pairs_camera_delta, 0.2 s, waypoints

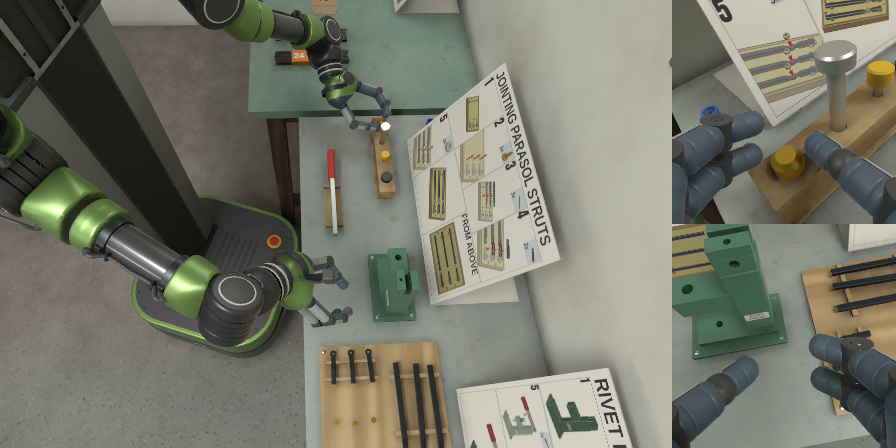R 8 127 771, 64 35 68, -5 91 -42, 32, tips 0 -25 145, 12 24 147, -12 24 147. L 105 -254 1078, 80 58 14, -58 81 -8, 25, tips 0 22 145, 12 -21 146, -12 -21 146. Base. Camera 927, 4 -42 -91

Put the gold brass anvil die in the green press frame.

R: grip=-1 thumb thumb_x=+0 thumb_y=+0 thumb_z=+0 index index_x=+0 index_y=+0 index_z=+0 middle middle_x=+0 middle_y=+0 middle_z=+0 | L: position x=+0 y=+4 z=+8 rotation rx=+0.1 ry=-0.1 rz=+0.1 grip=+1 thumb thumb_x=+0 thumb_y=+0 thumb_z=+0 index index_x=+0 index_y=+0 index_z=+0 middle middle_x=+0 middle_y=+0 middle_z=+0 | base forward=+0 left=+0 turn_left=+0.0
